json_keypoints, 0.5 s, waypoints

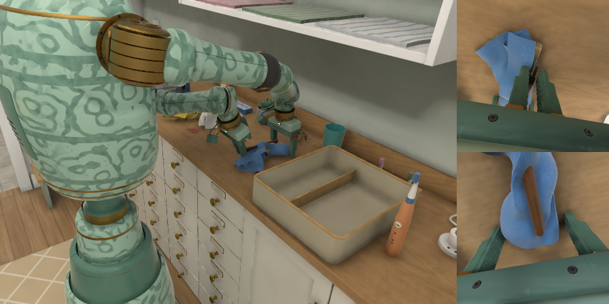R 593 -101 13, 9 0 -100, 0 100 0, 80. L 423 -85 47, 40 3 -92, 0 100 3, 12. Base. Camera -200 -851 600, 52 70 -49, 81 -58 3
{"right": {"points": [582.3, -101.0, 132.5, 593.1, -151.6, 13.2, 593.1, -51.3, 12.8]}, "left": {"points": [374.2, -88.6, 156.9, 422.6, -69.2, 47.6, 422.5, -101.2, 46.6]}, "base": [0.0, 0.0, 0.000]}

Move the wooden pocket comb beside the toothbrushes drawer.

{"right": {"points": [583.4, -100.5, 132.5, 594.3, -151.2, 13.2, 594.3, -50.9, 12.8]}, "left": {"points": [374.9, -88.2, 157.1, 423.1, -72.6, 47.6, 423.0, -97.1, 46.8]}, "base": [0.0, 0.1, 0.000]}
